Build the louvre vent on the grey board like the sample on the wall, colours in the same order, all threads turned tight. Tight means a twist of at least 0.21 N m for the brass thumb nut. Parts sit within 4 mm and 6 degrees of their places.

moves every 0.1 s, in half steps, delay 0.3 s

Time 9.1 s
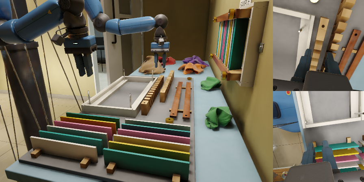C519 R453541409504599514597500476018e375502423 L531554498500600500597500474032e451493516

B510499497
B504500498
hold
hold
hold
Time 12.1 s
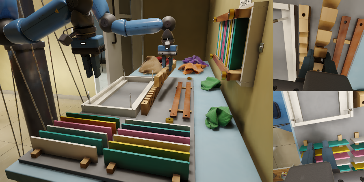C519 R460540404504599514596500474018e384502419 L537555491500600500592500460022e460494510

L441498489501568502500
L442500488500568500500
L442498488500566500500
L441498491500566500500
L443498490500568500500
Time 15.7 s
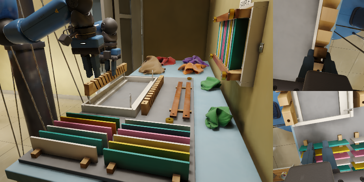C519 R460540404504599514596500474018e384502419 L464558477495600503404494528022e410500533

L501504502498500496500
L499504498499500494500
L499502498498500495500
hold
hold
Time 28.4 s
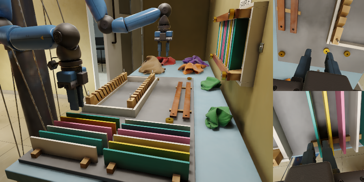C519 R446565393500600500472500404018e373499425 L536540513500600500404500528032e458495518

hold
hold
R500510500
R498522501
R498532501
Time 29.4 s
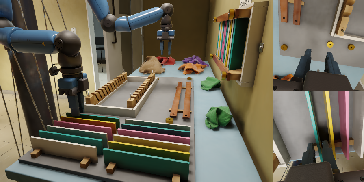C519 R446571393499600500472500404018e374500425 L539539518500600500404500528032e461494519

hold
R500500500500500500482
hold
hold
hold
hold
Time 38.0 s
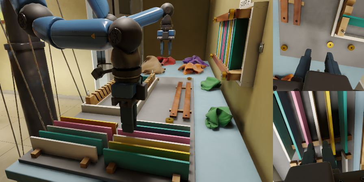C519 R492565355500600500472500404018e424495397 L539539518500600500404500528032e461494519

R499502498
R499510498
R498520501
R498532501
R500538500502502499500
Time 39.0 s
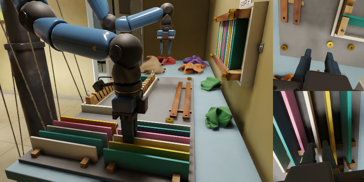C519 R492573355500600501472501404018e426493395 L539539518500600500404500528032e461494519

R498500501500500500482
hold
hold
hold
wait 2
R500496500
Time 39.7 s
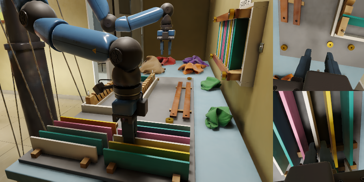C519 R492575355500600501472501404006e427493395 L539539518500600500404500528032e461494519

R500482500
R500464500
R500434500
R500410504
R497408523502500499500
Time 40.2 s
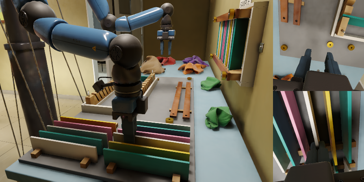C519 R492572355500600501472501404006e426493395 L539539518500600500404500528032e461494519

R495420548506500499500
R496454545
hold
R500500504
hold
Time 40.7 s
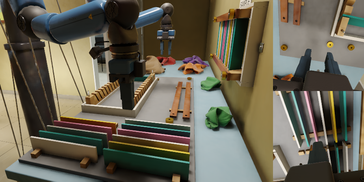C519 R491552360501600502471503404000e422496399 L539539518500600500404500528032e461494519

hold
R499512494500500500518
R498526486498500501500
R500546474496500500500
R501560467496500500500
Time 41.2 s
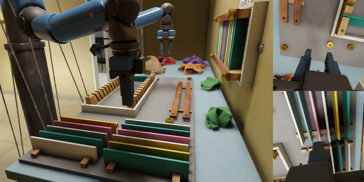C519 R491551363501600503472503404000e421496400 L539539518500600500404500528032e461494519

R501552471
R500534480498498501500
R500516489
hold
hold
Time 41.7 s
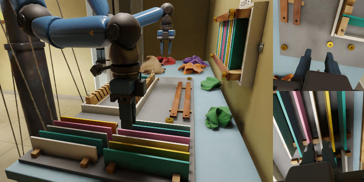C519 R491563356500600501472501404018e423495397 L539539518500600500404500528032e461494519

hold
hold
R498510501
R499522503499502498500
R499532503
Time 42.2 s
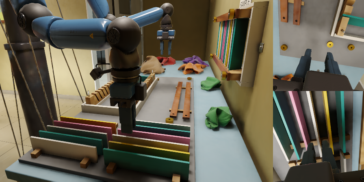C519 R491565355500600500472500404018e424495397 L539539518500600500404500528032e461494519

R499536503
R500532500
R500524500
R500512500
hold
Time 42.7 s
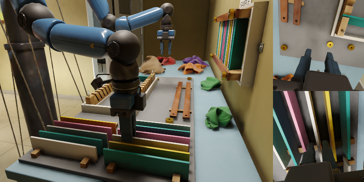C519 R491572356501600500472500404018e424494397 L539539518500600500404500528032e461494519

hold
R500498500500500500482
hold
hold
hold
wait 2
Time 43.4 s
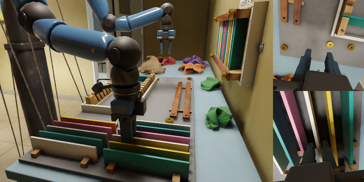C519 R491574356501600500472500404018e425494396 L539539518500600500404500528032e461494519

R498496501
R498484501
R500464500
R500434500
R498412505
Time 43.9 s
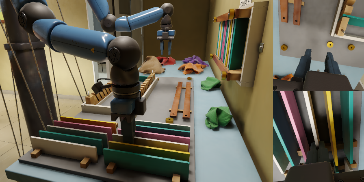C519 R491574356501600500472500404005e425494396 L539539518500600500404500528032e461494519

R497408523503500501500
R495418548506500499500
R492450578510500498500
R491480600512500497500
R489498610512500497500
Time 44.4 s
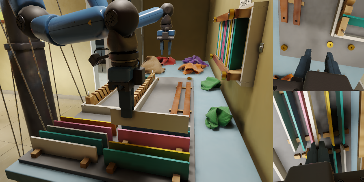C519 R491554359501600501471501404005e422496399 L539539518500600500404500528032e461494519

R488504612514500496500
R490504611514498496500
R490504611514498496500
R491506613514500496500
R491506613514500496500
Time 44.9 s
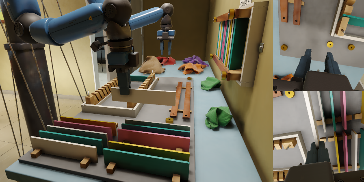C519 R488550387504599511472512405005e413500408 L539539518500600500404500528032e461494519

R490504611514500496500
R489504610514500496500
R490504611514500496500
R490504611514500496500
R490504611514500496500
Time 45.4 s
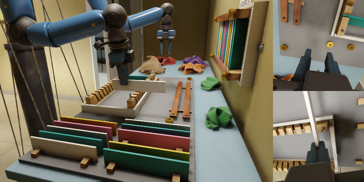C519 R485551417507597523473524407005e403502414 L539539518500600500404500528032e461494519

R490504611514500496500
R490504611514500496500
R490504611515500495500
R490504611515500495500
R490504611514500496500
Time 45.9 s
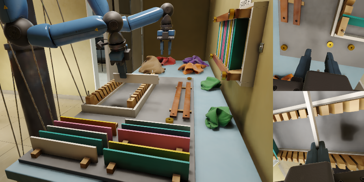C519 R483552447510594533474535410005e398502416 L539539518500600500404500528032e461494519

R490504611514500496500
R490502611514500496500
R491506609512500497500
R493512599512500497500
R499518572
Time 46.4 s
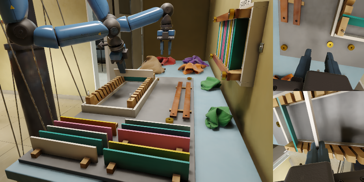C519 R480553478513589545475546415005e399502418 L539539518500600500404500528032e461494519

R501520543504500498500
R502512519
R500504504
hold
hold
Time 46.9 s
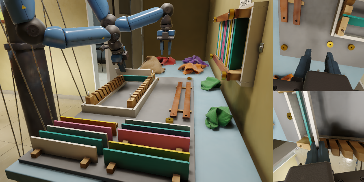C519 R479557498515585550476552418005e404501423 L539539518500600500404500528032e461494519

R501510508
R505522515
R508536523501500497500
R509544526
R506538524500500500500
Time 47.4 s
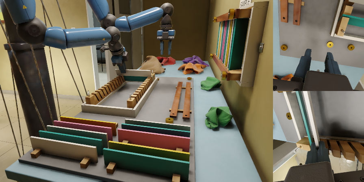C519 R479559499515585550476552418005e404501424 L539539518500600500404500528032e461494519

R504526518
R503520512
R502516510500500500513
R500510504
hold
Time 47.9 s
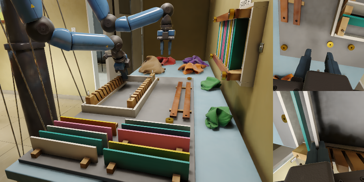C519 R481569505515585551476553418005e409500428 L539539518500600500404500528032e461494519

R500500500
R500496500
R499484492502500499500
R493468479
R488446464502500499500
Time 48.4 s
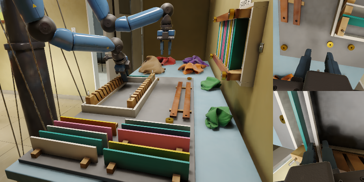C519 R481571506515585551476553418018e411499429 L539539518500600500404500528032e461494519

R487428447
R490432428498500501500
R494448411495500502500
R500474400491500504500
R507496392488500503500
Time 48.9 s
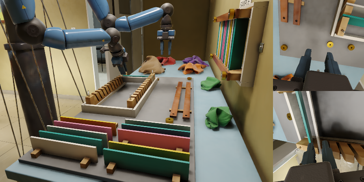C519 R479557496516584552477554419018e404501423 L539539518500600500404500528032e461494519

R510508389486500504500
R510512389486500504500
R508514389486500504500
R509514387486500504500
R509512387486500504500
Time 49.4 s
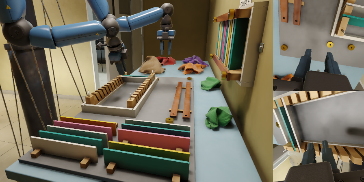C519 R480553467514589544475546415018e396502417 L539539518500600500404500528032e461494519

R510512389486500504500
R510512389486500504500
R509512387486500504500
R509512387486500504500
R509512387486500504500
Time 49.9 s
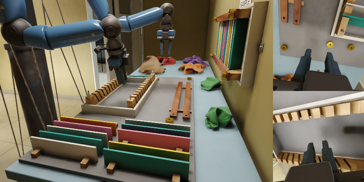C519 R482556437511594533474535410018e396502416 L539539518500600500404500528032e461494519

R511512386485500505500
R509512387485500506500
R510512389486500504500
R511512386486500504500
R511510386486500504500
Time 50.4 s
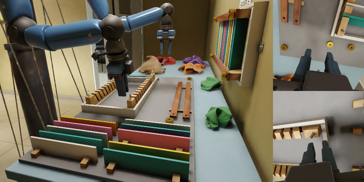C519 R485559406507597522473523407018e402502414 L539539518500600500404500528032e461494519

R509510387486500504500
R509510387486500504500
R509510387486500504500
R510510389486500504500
R509508396486500504500
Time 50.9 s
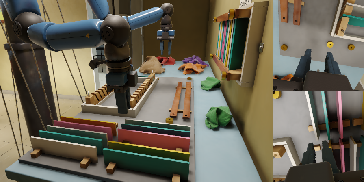C519 R487562376503599511472512405018e413499406 L539539518500600500404500528032e461494519

R507506421490500502500
R504504450494500501500
R502500475
hold
R498498501498500501500
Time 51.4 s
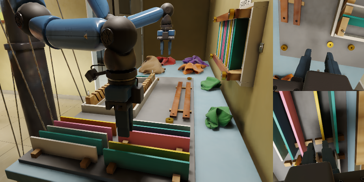C519 R490565350500600502472502404018e424494395 L539539518500600500404500528032e461494519

R498500501
hold
R500502500
R500510500
R500520500
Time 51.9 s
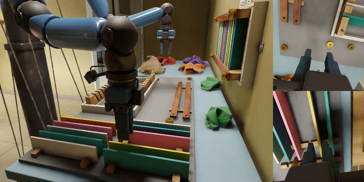C519 R490565348500600500472500404018e425493394 L539539518500600500404500528032e461494519

R500530500
R500538500
R500534500
R502524499
R500512500
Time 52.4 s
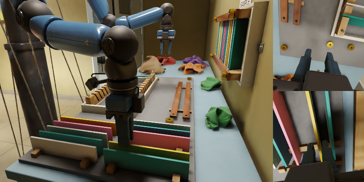C519 R490570348500600500472500404018e426493393 L539539518500600500404500528032e461494519

hold
hold
R500498500502500499482
hold
R500500500500500500500
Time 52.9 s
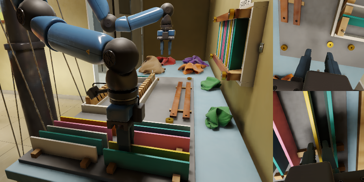C519 R490575348500600500472500404018e427492392 L539539518500600500404500528032e461494519

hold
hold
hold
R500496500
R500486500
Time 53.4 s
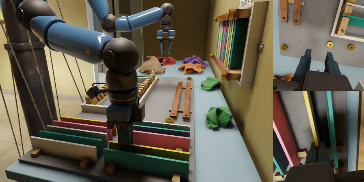C519 R490575348500600501472501404005e427492392 L539539518500600500404500528032e461494519

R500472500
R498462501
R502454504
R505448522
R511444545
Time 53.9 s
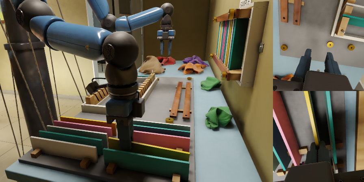C519 R490571348500600500472501404006e426493392 L539539518500600500404500528032e461494519

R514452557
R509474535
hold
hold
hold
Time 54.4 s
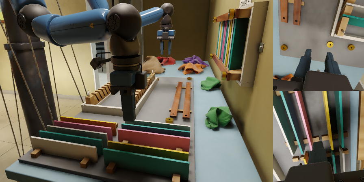C519 R492557357500600500472500404000e423495398 L539539518500600500404500528032e461494519

R496506491500500500518
R493514484
R489524470
R487530460
R489526465
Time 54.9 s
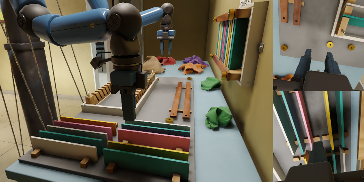C519 R492558356500600500472500404000e424495398 L539539518500600500404500528032e461494519

R492518477
R497508488
R498502496
hold
hold
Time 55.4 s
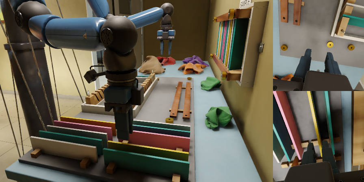C519 R489565348500600501472501404018e425494394 L539539518500600500404500528032e461494519

R498508501
R499520503
R501532502
R500538500498498501500
R498532501
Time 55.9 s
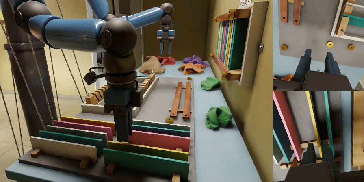C519 R489566348500600500472500404018e425494393 L539539518500600500404500528032e461494519

R500522500
R500512500
hold
hold
R500498500500500500482
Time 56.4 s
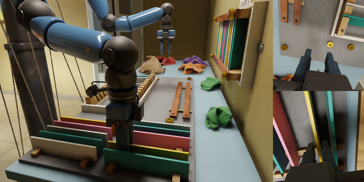C519 R489574348500600500473500404018e427493392 L539539518500600500404500528032e461494519

hold
hold
hold
hold
hold
R500498500
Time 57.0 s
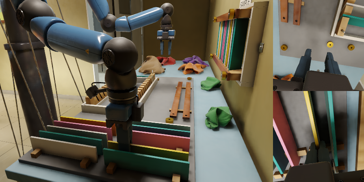C519 R489574348500600500473500404005e427492392 L539539518500600500404500528032e461494519

R500486500
R500472500
R498460501
R500454504
R506448524
R513444545
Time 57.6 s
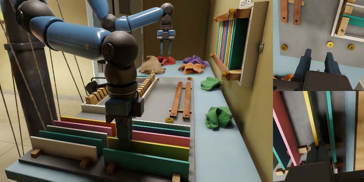C519 R489571348500600500473500404005e426493393 L539539518500600500404500528032e461494519

R518446566
R516450582502500499500
R509462594505500498500
R497478602512500497500
R487490604514500498500
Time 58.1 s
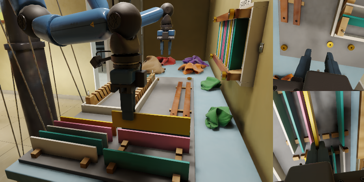C519 R492556359500600499473499404005e423495398 L539539518500600500404500528032e461494519

R483496606514500496500
R483498606515500495500
R483498606515500495500
R483498606515500495500
R483498606515500495500
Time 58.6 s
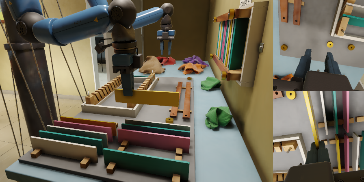C519 R490551388503600509473510404005e414499408 L539539518500600500404500528032e461494519

R483496606516500497500
R483496606514500498500
R483496606514502496500
R483496606515502495500
R483496606515500495500
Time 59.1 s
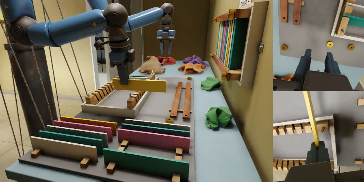C519 R485550417506597523474523406005e404502414 L539539518500600500404500528032e461494519

R483496606515500495500
R483496606515500495500
R483496606515500495500
R484496608515500495500
R484496608515500495500
